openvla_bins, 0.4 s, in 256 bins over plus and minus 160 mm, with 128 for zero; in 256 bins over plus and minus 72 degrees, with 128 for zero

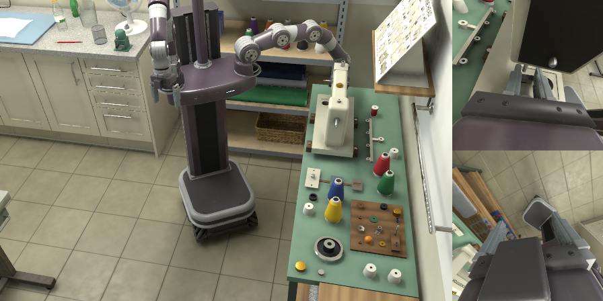R -243 -201 1856, 5 83 56, -89 -22 40, 94. L 544 -252 2231, -21 93 -31, -98 -18 13, 27. Base. Camera 1418, -4 -74 -67

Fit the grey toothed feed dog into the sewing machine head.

128 128 128 128 128 128 255 128 130 130 128 128 128 0 128 128 128
